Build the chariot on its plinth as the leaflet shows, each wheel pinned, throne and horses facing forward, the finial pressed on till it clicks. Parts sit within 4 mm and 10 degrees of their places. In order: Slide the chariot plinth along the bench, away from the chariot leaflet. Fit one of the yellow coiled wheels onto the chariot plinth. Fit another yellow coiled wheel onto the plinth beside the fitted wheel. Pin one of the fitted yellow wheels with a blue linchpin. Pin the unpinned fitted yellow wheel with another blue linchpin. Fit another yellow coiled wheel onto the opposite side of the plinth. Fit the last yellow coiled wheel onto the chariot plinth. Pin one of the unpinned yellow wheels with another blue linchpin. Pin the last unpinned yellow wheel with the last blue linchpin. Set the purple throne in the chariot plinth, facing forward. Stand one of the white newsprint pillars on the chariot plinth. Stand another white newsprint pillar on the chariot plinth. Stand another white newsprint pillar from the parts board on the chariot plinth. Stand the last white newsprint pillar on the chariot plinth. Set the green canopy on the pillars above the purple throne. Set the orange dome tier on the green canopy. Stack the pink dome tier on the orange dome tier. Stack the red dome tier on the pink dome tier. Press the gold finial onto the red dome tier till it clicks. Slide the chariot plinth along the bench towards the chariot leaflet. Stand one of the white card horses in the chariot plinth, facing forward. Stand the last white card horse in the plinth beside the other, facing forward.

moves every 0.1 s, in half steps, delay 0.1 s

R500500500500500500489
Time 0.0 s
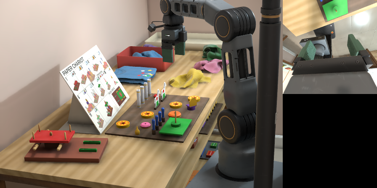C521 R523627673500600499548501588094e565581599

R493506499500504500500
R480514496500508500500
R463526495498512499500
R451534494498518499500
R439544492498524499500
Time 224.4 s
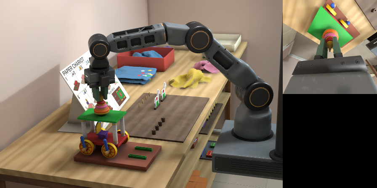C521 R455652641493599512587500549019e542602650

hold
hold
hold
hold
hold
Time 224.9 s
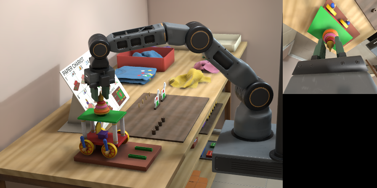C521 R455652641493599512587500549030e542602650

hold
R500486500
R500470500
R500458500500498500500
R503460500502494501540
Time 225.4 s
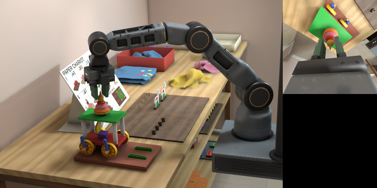C521 R455648641494599512587500550030e542602650

R510488490502484504540
R523518478501474506540
R541542466499468507540
R554550462498466506540
R570550462497468503540
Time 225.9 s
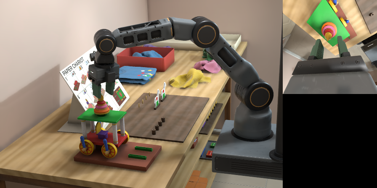C521 R461650635487599510575503566051e552594649

R582548463497468500535
R587550470497470500500
R583556477498474499500
R571568486500476497500
R557580490501478498500
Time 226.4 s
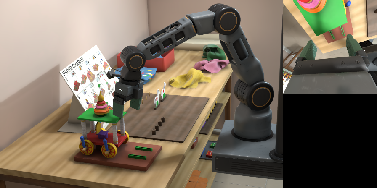C521 R482665627484599504554505584091e567586650

R539586496503480497500
R527582499504482495500
R516570500504484495500
R510556498503488497500
R506542499503490497500
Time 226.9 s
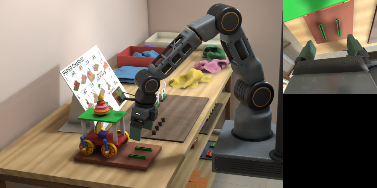C521 R490685627486599504539502592091e563588648

R503528500503492497500
R502514501
R500504500
hold
hold
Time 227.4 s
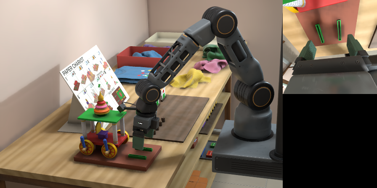C521 R491690627487599505535500594091e561589647

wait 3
R500508500
R499516502
R499528502
R500534500
R500532500
R502528501
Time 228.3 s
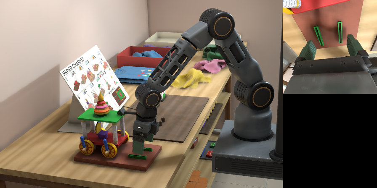C521 R491697627487599505535500594091e557591646

R502522501
R500518500
R498510499
hold
hold
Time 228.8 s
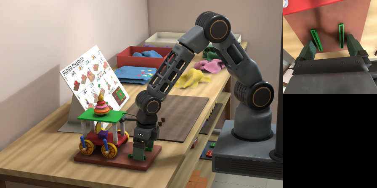C521 R491701627487599505535500594091e555593645

R502498501498500499460
R502500501498500499460
R500500500500500500460
hold
hold
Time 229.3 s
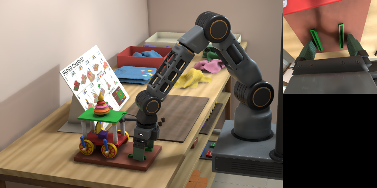C521 R491701627487599505535500594087e555593645

R500500500500500500460
R500500500500500500460
R500500500500500500490
R500500500500500500490
R500500500500500500490
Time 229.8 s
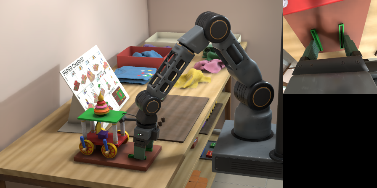C521 R491701627487599505535500594074e555593645

hold
hold
hold
hold
R497496500
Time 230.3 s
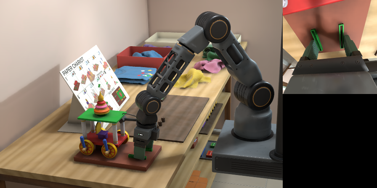C521 R491701627487599505535500594074e555593645

R493494502
R489492504500498500500
R482490506
R475490508502496501500
R470492512502496501500
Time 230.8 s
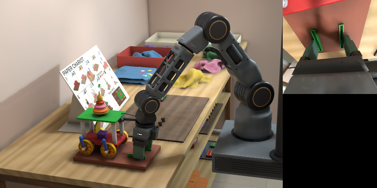C521 R489701627488599504535500594074e554593645

R460492517502494501500
R455492517500494503500
R451492519500494503500
R448492519500494503500
R447492521502492504500
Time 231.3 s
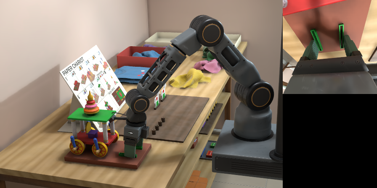C521 R480701631489599504530500595074e548597647

R447492521502492504500
R450490521502494504500
R450490521502494504500
R450492521502494504500
R450492521502494504500
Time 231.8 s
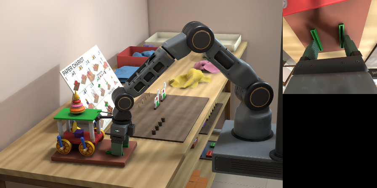C521 R467701636489599503524500597074e540603649

R450492521501494506500
R450492521502496507500
R450490521502496507500
R451490519501494506500
R451490519502494504500
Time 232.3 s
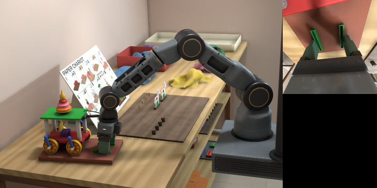C521 R455701642489599502518500598074e533611651

R454492519502496507500
R460492514502496507500
R467492512
R474490510501498506500
R480490509
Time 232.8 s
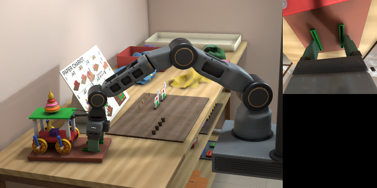C521 R446701645489599501513500599074e529617653

R486490504
hold
hold
hold
hold
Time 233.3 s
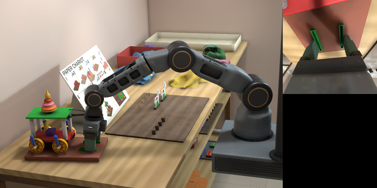C521 R443701646489599501513500599074e528619653

hold
hold
R497490500501500506514
hold
hold
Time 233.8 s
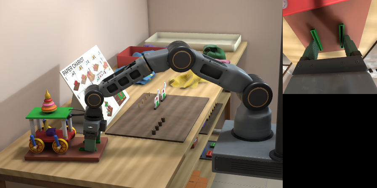C521 R443701646489599501512500599074e528619653

hold
hold
hold
hold
hold
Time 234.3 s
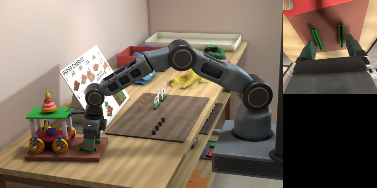C521 R443700646487599501513500599088e528618653

R500484500
R502468501
R504466511500492497500
R510478526499484494460
R517486555498476493460
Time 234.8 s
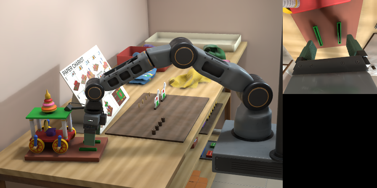C521 R444694649488599500507500600088e530616655

R528488582498472493460
R534488597497472495460
R537488603497472495460
R536490604498474493460
R536490604498474493467
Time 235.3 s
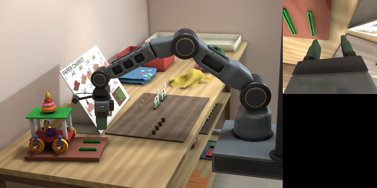C521 R452691674494600495482504598050e534610667

R539490601497474495500
R540488603495476496500
R540490603494476495500
R540490600494476495500
R544490598494474498500
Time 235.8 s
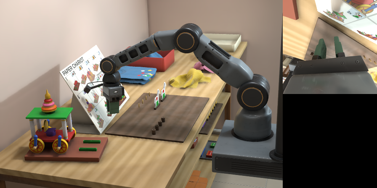C521 R462688701500599489460510591026e538609680

R547488598496474499500
R551488596494476501500
R556488592493476499500
R562486589493474502500
R565486584495474503500
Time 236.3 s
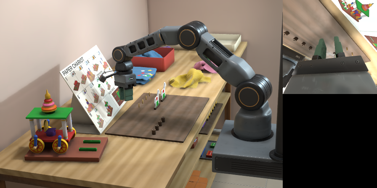C521 R476685726502599483440515578026e544609692

R573486578495476506500
R581486571496474507500
R585486567498472509500
R586488565498472509500
R581490571497470510500
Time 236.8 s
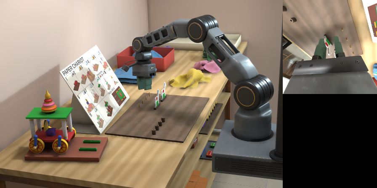C521 R498681746499598480422512561026e555605699

R572494577497470513500
R558498581497472513500
R546502576497474513500
R534504566497478510500
R525504551497484510500
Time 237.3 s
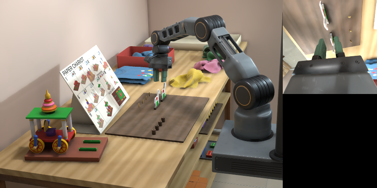C521 R512681766493597475408504539026e562610710

R518504535499488507500
R511504522499492504500
R502500510
hold
R500500500
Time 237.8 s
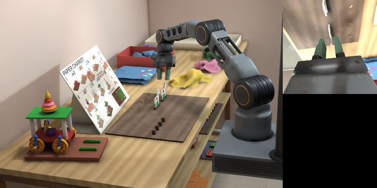C521 R515681771491596474406500533026e563614714

hold
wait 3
R500512497500498500500
R498526496
R498540496
R498548499
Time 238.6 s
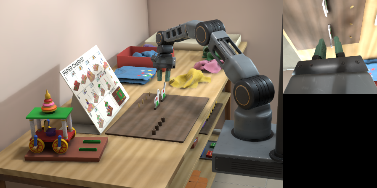C521 R515685771491596474406500533026e562615714

R500548500
R500542500
R500530500
R500522500
R500512500
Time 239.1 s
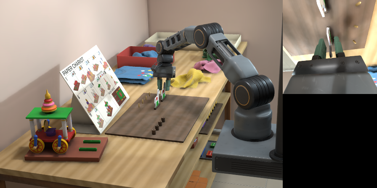C521 R515696771491596474406500533026e561618716

hold
hold
R500498500500500500474
hold
R500500500
hold
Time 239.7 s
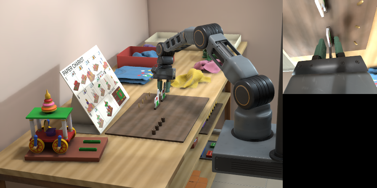C521 R515697771491596474406500533025e561618716

hold
hold
hold
hold
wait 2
R500488500500500500506
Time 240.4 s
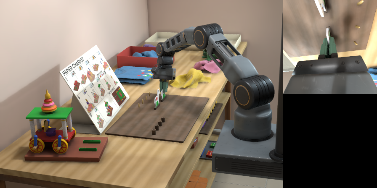C521 R515697771491596474406500533004e561618716

R500476500
R496464502503504500500
R487460500506510499500
R464458491508518499500
R442462479511526496500
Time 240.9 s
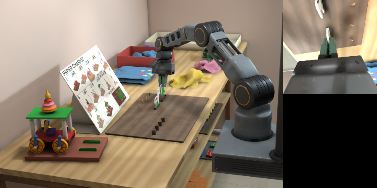C521 R511688770490597478408499540004e561614713

R425472459512528494500
R417480443509528495500
R419486431507528495500
R422490428507526495500
R424492422504526495500
